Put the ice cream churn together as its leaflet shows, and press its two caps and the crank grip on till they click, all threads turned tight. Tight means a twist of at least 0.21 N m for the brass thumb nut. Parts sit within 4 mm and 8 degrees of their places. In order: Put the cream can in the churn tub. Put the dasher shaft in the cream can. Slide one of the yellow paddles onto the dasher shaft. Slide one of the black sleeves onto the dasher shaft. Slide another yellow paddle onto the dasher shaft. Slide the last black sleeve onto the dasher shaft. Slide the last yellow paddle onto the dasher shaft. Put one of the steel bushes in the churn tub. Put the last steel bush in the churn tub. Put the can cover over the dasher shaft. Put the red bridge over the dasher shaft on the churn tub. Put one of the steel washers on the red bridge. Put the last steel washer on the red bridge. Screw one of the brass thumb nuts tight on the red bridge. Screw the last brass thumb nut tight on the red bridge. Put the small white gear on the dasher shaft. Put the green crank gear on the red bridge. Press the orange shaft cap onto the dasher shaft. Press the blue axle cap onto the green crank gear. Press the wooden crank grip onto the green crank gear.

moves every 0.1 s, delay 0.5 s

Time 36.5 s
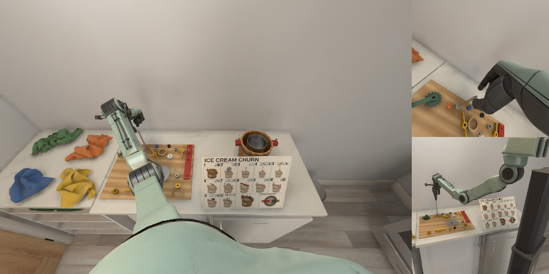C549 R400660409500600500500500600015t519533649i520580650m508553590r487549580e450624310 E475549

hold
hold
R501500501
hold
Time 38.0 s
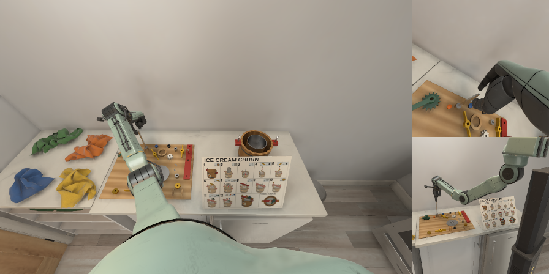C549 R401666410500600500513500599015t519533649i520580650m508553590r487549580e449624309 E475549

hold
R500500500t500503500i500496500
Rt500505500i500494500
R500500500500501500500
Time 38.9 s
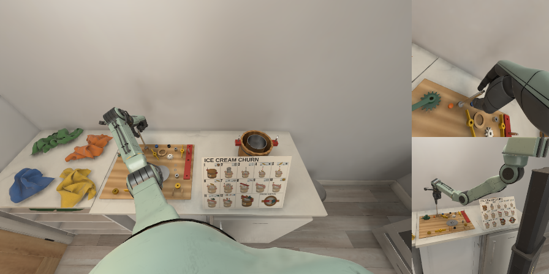C549 R401670410500600500515500599009t519536649i521575650m508553589r487549580e449624309 E475549

Rt500504500i501494500
Rt501507498i501492497
Rt502521492i503478490m500500497r500500497
Rt504536483i506467481m500500496
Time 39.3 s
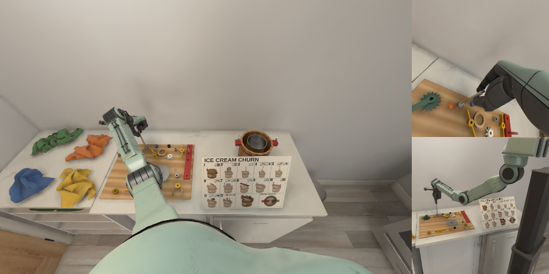C549 R401670410500600500516500599001t520541649i522568651m508553589r487549580e449624309 E475549

Rt506540481i508465479m500500496r500500496
Rt506539481i508463479m500500496r500500497
R500497500t507538482m500500496r500500497
R500487500m500500496r500500497
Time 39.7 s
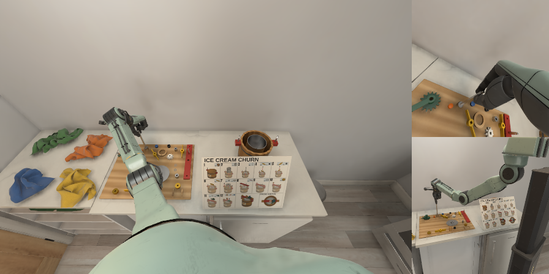C549 R401670410500600500516500599000t519541649i522563651m508553589r487549579e449624309 E475549

R503476500m500500496r500501497
R516470499500499500500t508538482m501500496r500501497
R532470498
R544475497500499500500m500501497r500501497
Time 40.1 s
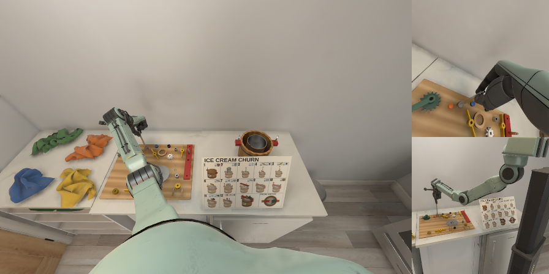C549 R401670410500600500516500599000t518544648i522564650m508553584r487549575e449624309 E475549

R551480497500499500500
R554484497500499499500
R553484497500499499500t509537482r500501499
R553484497
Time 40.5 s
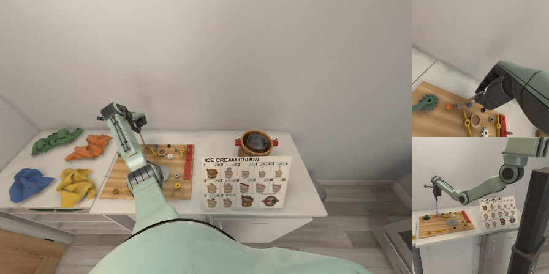C549 R406660409500600500515500599000t517545648i522564650m508553578r487550571e453626309 E475549

R553484497499499500500
R554483497500498500500
R554484497
R553484497500499499500
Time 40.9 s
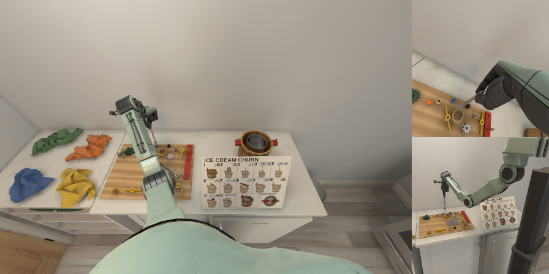C549 R427651408500600502513498599000t517545648i522564650m508554576r487551568e463634308 E475549

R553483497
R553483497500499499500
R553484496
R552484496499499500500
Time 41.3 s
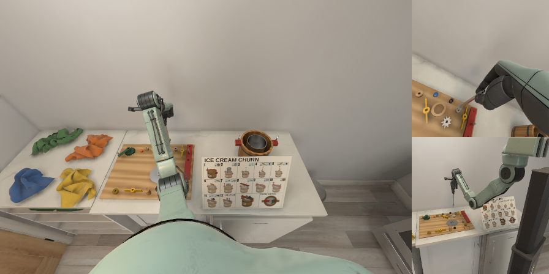C549 R450644407499600502511498599000t517545648i522564650m508554576r487552568e475637308 E475549

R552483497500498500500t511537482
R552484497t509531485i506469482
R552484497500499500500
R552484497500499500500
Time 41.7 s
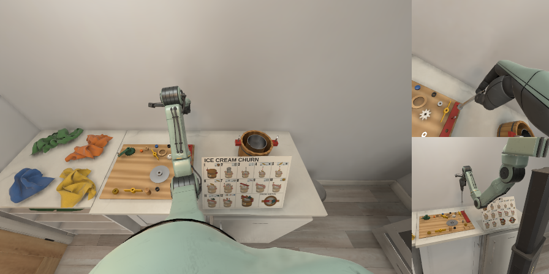C549 R474637405500600503510497599000t517545648i522564650m508554576r487552568e486638310 E475549

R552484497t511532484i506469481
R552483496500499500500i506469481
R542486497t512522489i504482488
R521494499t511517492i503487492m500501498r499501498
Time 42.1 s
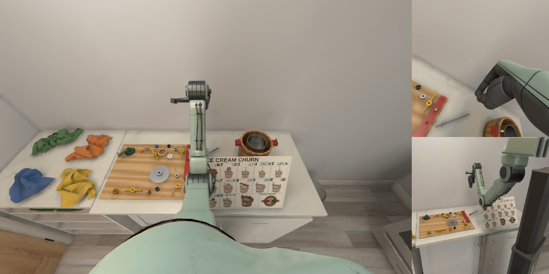C549 R496630404500600503508497600000t513551646i524556648m508554576r487552568e499636313 E475549

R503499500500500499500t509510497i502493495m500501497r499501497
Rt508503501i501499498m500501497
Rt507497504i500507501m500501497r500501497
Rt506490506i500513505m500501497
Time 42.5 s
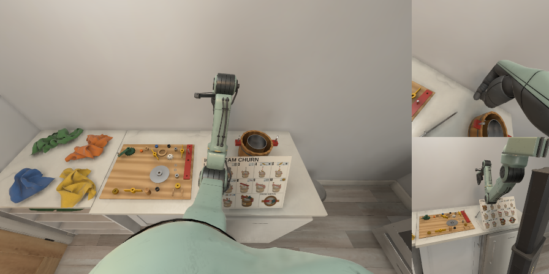C549 R519622403500600504506496600000t512560642i526543642m508554576r487552568e512631315 E475549

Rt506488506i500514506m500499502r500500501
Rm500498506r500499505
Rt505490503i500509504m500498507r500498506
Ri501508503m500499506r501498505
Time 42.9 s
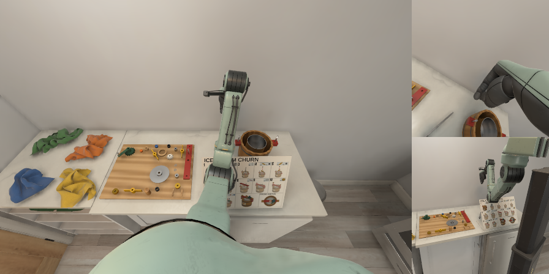C549 R522622402500600504505496600000t511559643i526546642m508555573r486552565e513631316 E475549

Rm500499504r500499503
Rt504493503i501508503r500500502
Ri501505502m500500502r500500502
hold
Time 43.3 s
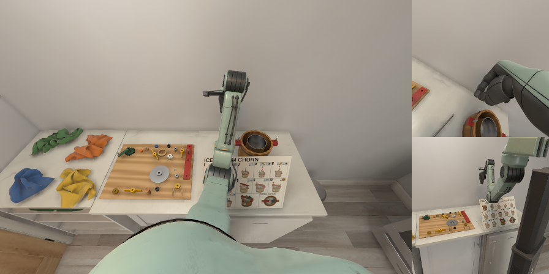C549 R522622403500600504505496600000t511555646i526552645m508554576r486551567e512631316 E475549

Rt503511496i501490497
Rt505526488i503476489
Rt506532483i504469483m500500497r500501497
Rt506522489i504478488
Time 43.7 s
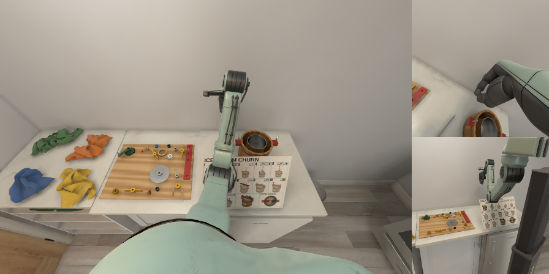C549 R522622403500600504505496600000t514547649i527559647m508553581r486550572e512631316 E475549

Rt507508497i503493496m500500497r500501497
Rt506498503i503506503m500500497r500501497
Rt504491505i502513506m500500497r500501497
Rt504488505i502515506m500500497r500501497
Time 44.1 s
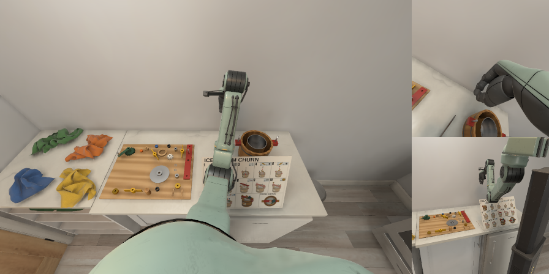C549 R522622403500600504505496600000t511553646i524554646m508553582r486550573e513631316 E475549

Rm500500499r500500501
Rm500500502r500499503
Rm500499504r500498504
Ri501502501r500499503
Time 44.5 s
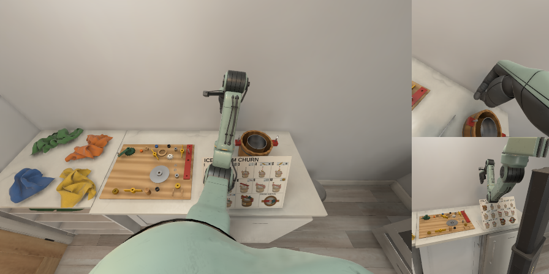C549 R522622403500600504505496600000t512559644i526546642m508554578r486552568e512631316 E475549

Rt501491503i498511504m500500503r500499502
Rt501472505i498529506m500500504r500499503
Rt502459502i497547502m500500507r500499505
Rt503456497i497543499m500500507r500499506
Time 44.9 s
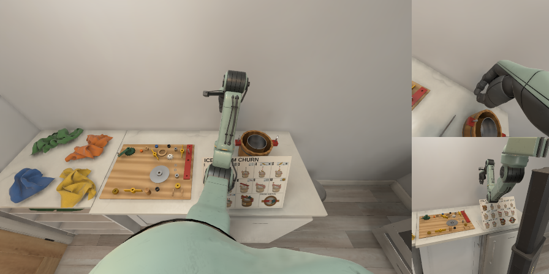C549 R522622403500600504505496600000t514547648i528560648m508553578r486551569e512631316 E475549

Rt503470495i496532495m500500505r500499506
Rt501481496i496517496
Rt500492498i497509497m500500501
Rt500496499
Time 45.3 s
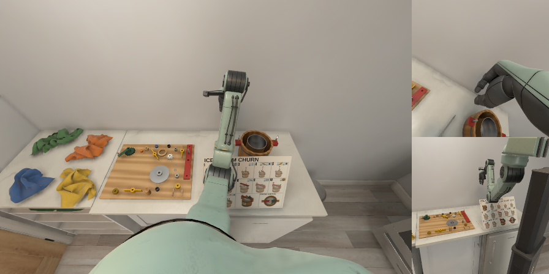C549 R522622403500600504505496600021t515527653i526582654m508553583r486549573e512631316 E475549

R500502499500501500500
R498511498498506498500
R496521496495512496500t501500500i499502499
R495527495493515496500
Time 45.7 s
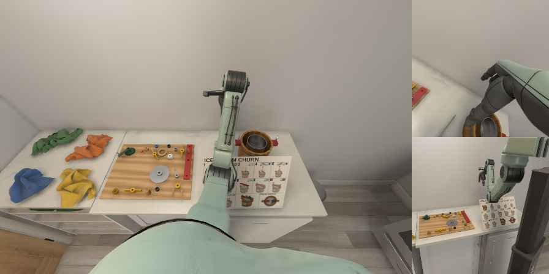C549 R522622403500600504505496600080t518489648i522624649m508552589r486548580e512631316 E475549

R495530495493516496500
R496531495493517495500
R496531495492517496500
R496531494492516497500
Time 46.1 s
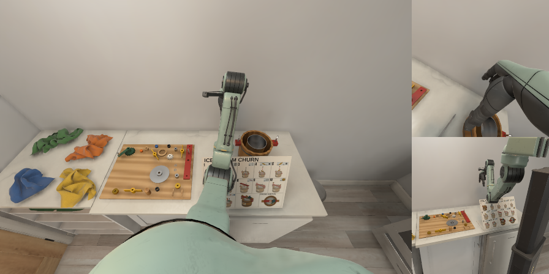C549 R521625402502600502512498599082t518487647i521623649m508553589r486548580e509633314 E475549

R496530495492516497500
R496531495492516497500
R496531495492516498500
R497531494492516499500
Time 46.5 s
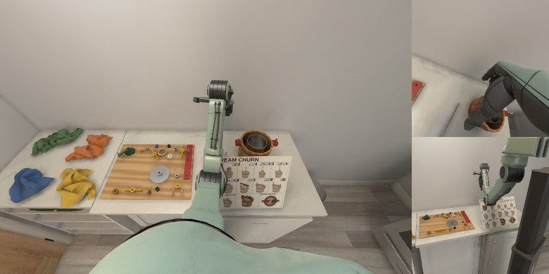C549 R520638399507599489536507593081t519487647i520622650m508553589r486548580e502637312 E475549

R498531495492516500500
R499532495492515500500
R500534495492514501500
R501537495492514501500
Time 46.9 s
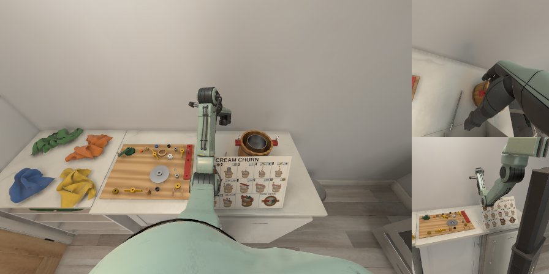C549 R518652396506597475558517579081t519487647i520622650m508553589r486548580e498637311 E475549

R503539496493513501500
R504538497494511501500
R506536498495509501500
R507535499495506501500
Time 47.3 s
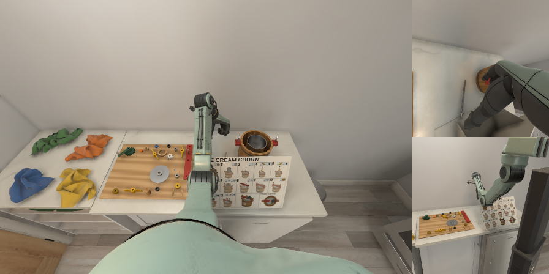C549 R517666393498593463575526560081t519487647i520622650m508553589r486548580e497635313 E475549

R507532500496505501500
R506525500498503500500
R505517500499502500500
R502508500
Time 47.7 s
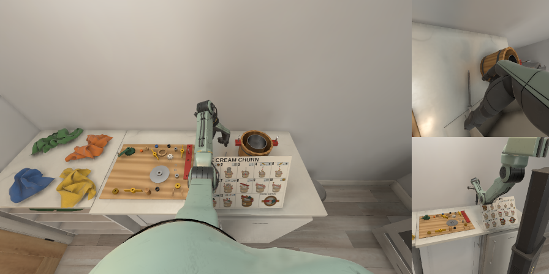C549 R518683391489588454585533542081t519487647i520622650m508553589r486548580e498632317 E475549

hold
hold
hold
R500500500
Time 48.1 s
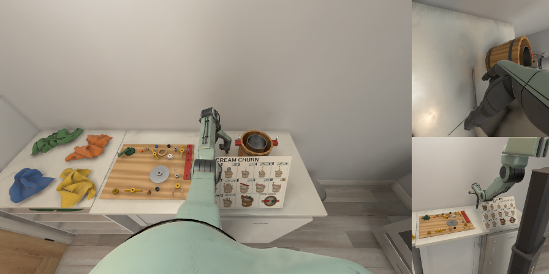C549 R521696390485585449587536534081t519487647i520622650m508553589r486548580e500627321 E475549

hold
hold
hold
hold
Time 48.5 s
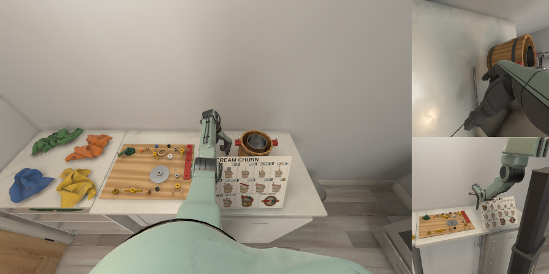C549 R521697391484585449587536533081t519487647i520622650m508553589r486548580e500627321 E475549

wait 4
R503507500
R506514501
R506516500
R504515500501500500500
R500513501
R497510501
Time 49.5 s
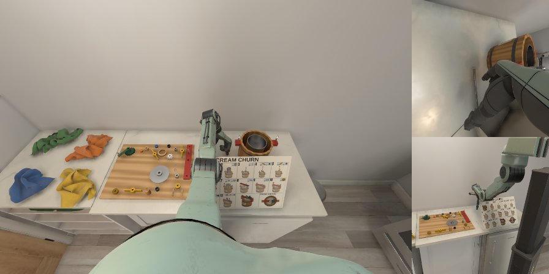C549 R522698391484585449587536534081t519487647i520621650m508553589r486548580e501627321 E475549

R493505502
R488502503501499500500
R483501504501498500500
R481501503500498500500i501505499
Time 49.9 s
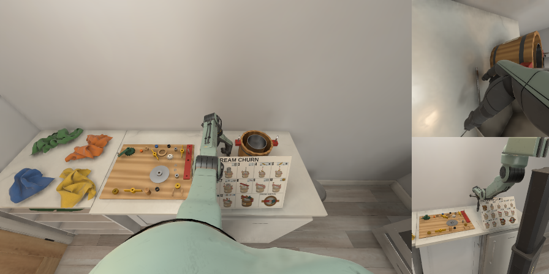C549 R523705391484585449587536534081t519487647i520622650m508553589r486548580e501625322 E475549

R479500502500498500500
R478501502500498501500i501503499
R478501500i501501500
R479501499500500501500
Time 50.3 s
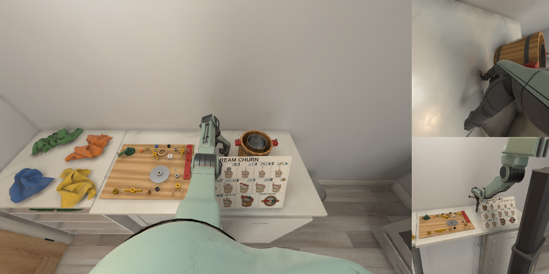C549 R518706392485585450587536535081t519487647i519622649m508553589r486548580e499624323 E475549

R479501498500501501500i502498501
R479501497i502496502
R481501496499501501500i502496502
R484501495i502495502
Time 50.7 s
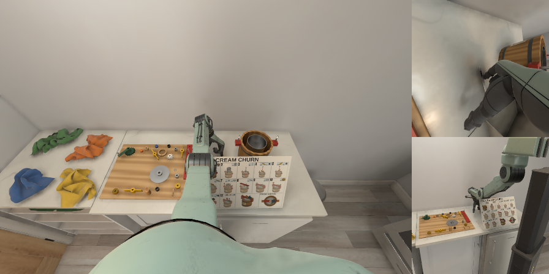C549 R509706393486585450586535537085t519487647i519628647m508553589r486548580e494623324 E475549

R486501495499501501500
R489501495
R490501495i501497501
R490501495i501497501
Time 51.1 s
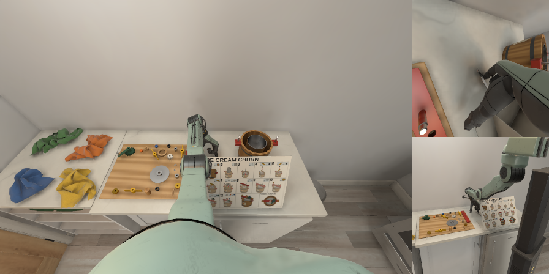C549 R501706392486586450586535536084t519487647i519628647m508553589r486548580e490625323 E475549

R493497496
R497493498i501497501
R500489501i500500501
R502489501i499502499
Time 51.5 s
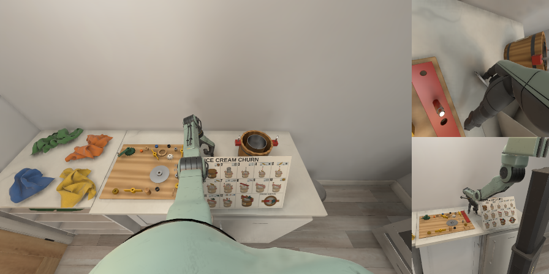C549 R496706390486585450587535535083t519487647i520626648m508553589r486548580e488627321 E475549

R502493500
R501497500
hold
hold
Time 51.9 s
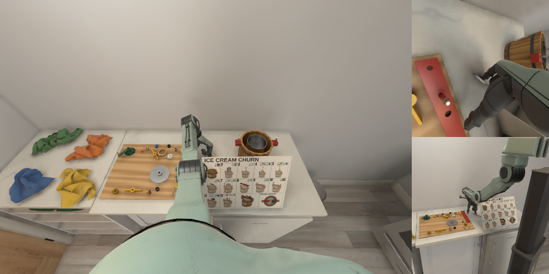C549 R494703389485585450586536535082t519487647i521623649m508553589r486548580e487628319 E475549

hold
hold
hold
hold
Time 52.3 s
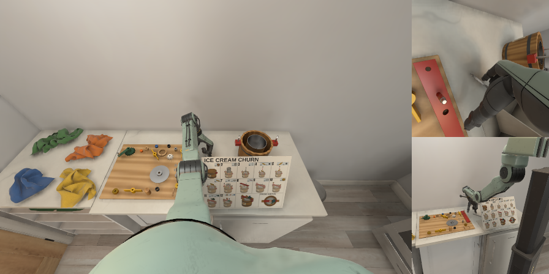C549 R494701389485585450586536535080t519487647i520620650m508553589r486548580e487628319 E475549

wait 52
Rt500508501i499498500
Rt500512501i499495500
Rt500513501i500493500
Rt500511500i500496498
Rt500510500
Rt500509499i500496499
Rt500510494i500493500
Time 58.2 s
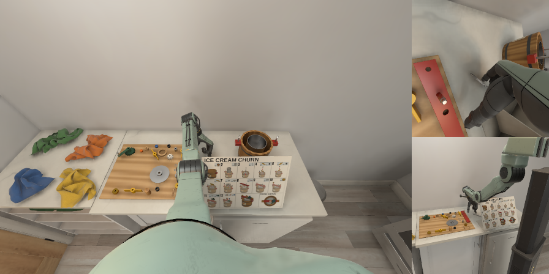C549 R494701389485585450586536535069t519495649i519613652m508553589r486548580e487628319 E475549

Rt501511486i500491496
Rt502510483i500490490
Rt502506487i502491485
Rt501506493i502491485
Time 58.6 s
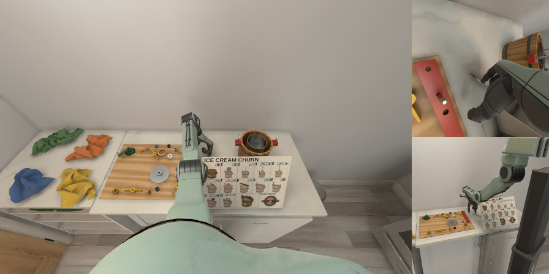C549 R494701389485585450586536535053t520508648i519608650m508553589r486548580e487628319 E475549

Rt500508498i502492491
Rt500510500i501491497
Rt500507500i501490500
Ri501495500
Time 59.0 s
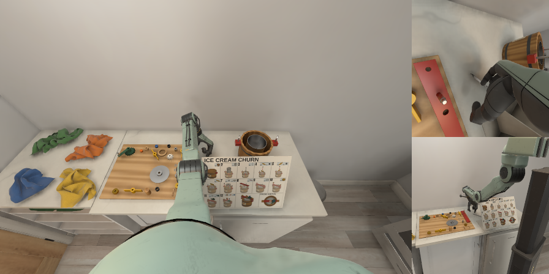C549 R494701389485585450586536535032t522522631i520594639m508553589r486548580e487628319 E475549

Rt501499500i501495500
Rt500499500
Rt500501500i500498500
Rt500500499
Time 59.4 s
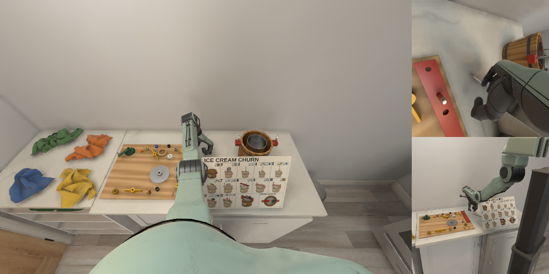C549 R494701389485585450586536535016t522532629i523582631m508553589r486548580e487628319 E475549

Rt500503498i500496498m500500499r500500499
Rt500501500i500500499m500500501r501500500
Rt500501500i500499500m500500501r500501500
R501500500501500499500t500501501i500502501r500500501
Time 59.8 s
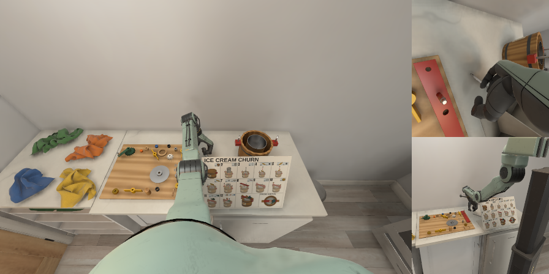C549 R494701389485585450586536535012t522534628i523576630m508553589r486548580e487628319 E475549

R502500501502500498500
R502500501503499498500
R503499502504498497500
R504499502504498497500
R503500501504498497500
R504501502505498496500
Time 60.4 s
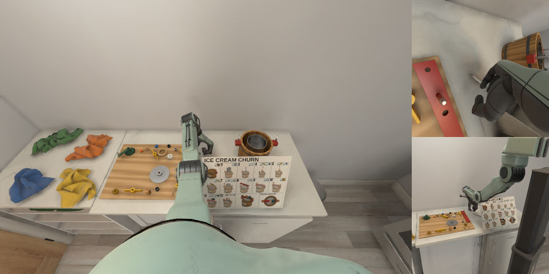C549 R495701390486586451587534535010t522535629i524577630m508552590r487548580e487629319 E475549

R505502503506498496500
R504503503506498496500
R504503502506497496500
R504504502506497496500
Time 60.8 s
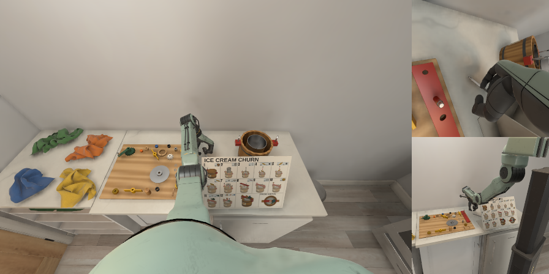C549 R496701391491589456587529540010t522535629i524577630m508552590r487548580e487633315 E475549

R504504502505498496500
R505504502505498497500
R505505502506497497500
R505506501506497496500
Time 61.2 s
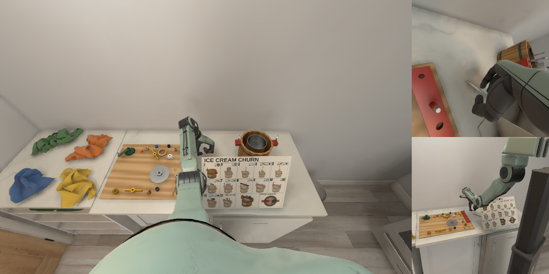C549 R499702392498593464587519545010t522535629i524577630m508552590r487548580e486638310 E475549

R504505502506497497500
R504505502505498497500
R504505502505498497500
R503506501505498498500
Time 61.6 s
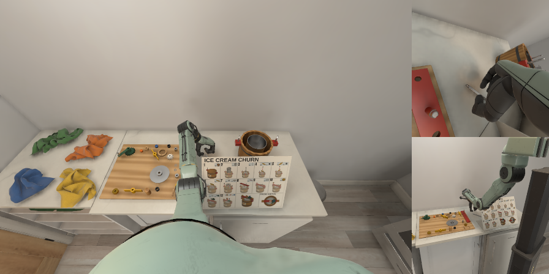C549 R501704394504596472586511550010t522535629i524577630m508552590r487548580e486642306 E475549

R503506501504498498500
R502504501
R501502500501499499500
hold
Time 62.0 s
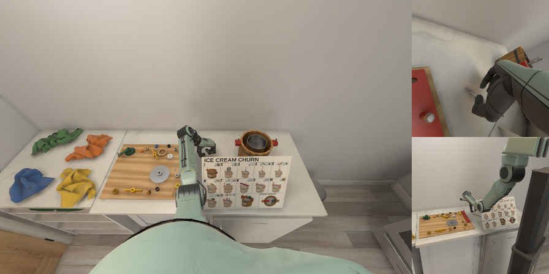C549 R503707395510597480584503554010t522535629i524577630m508552590r487548580e487645302 E475549

R500501500501500500500
R500500500501500500500
R500500500
hold
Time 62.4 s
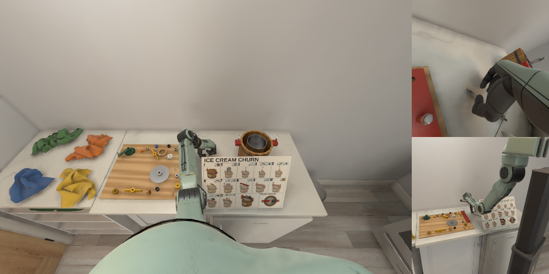C549 R504709396512598484583499556010t522535629i524577630m508552590r487548580e487647300 E475549

hold
R500508500
R500516500
R500517500
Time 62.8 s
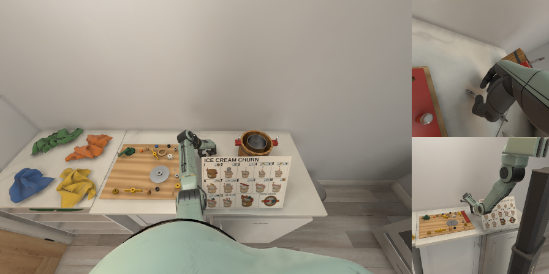C549 R504709396512598484583498556010t522535629i524577630m508552590r487548580e487647299 E475549

R500513500
R500507500
hold
R500501500
hold
